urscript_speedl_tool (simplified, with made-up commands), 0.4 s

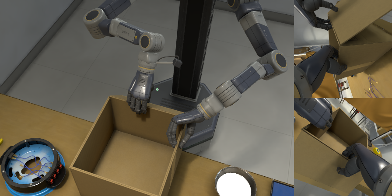R -8 948 726, 0 100 0, -34 0 -94, 37, tips 15 19 124, 21 69 125, 4 72 125, -12 72 122, -28 70 109. L 103 958 573, -24 71 -66, 94 0 -34, 4, tips 14 -36 124, 21 -54 125, 4 -55 125, -13 -54 122, -28 -52 109. Camera 1158, 0 78 63, 100 0 0

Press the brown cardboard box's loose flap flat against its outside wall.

right: speedl(in_tool([0.000, 0.012, 0.036, 0.00, 0.00, 0.00]), a=5)
right: rq_move(183)
right: set_thumb([0.000, 0.007, 0.000])
right: set_index([0.000, 0.003, 0.000])
right: set_middle([0.000, -0.016, 0.000])
right: set_ring([0.000, -0.016, 0.000])
right: set_little([0.002, -0.018, 0.000])
left: speedl(in_tool([0.000, 0.000, 0.000, 0.00, 0.00, 0.00]), a=5)
left: rq_move(255)
left: set_thumb([0.000, 0.000, 0.000])
left: set_index([0.000, 0.000, 0.000])
left: set_middle([0.000, 0.000, 0.000])
left: set_ring([0.002, -0.003, 0.000])
left: set_little([0.000, 0.000, 0.000])
